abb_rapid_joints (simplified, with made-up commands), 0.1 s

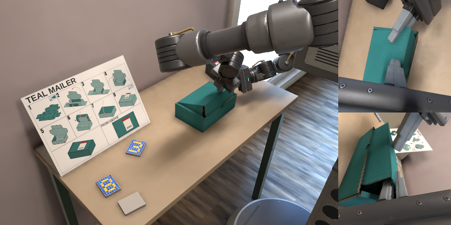R joints 39 33 -110 86 36 8 -23, 455 -47 110, 49 85 -19, 35 1 94, 7. L joints 66 19 -108 110 -41 -48 63, 433 18 141, 36 -36 -86, -92 3 -39, 0. Torso joints 924. Camera -104 973 875, 51 -60 -62, -76 -65 0
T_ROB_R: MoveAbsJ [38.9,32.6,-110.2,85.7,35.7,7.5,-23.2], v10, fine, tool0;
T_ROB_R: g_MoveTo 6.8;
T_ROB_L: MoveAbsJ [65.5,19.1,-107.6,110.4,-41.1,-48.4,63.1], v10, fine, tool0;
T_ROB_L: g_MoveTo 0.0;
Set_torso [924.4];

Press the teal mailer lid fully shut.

T_ROB_R: MoveAbsJ [38.8,32.5,-110.1,85.5,35.6,7.9,-22.7], v20, fine, tool0;
T_ROB_R: g_MoveTo 0.0;
T_ROB_L: MoveAbsJ [65.4,19.1,-107.7,110.3,-40.9,-48.5,62.9], v20, fine, tool0;
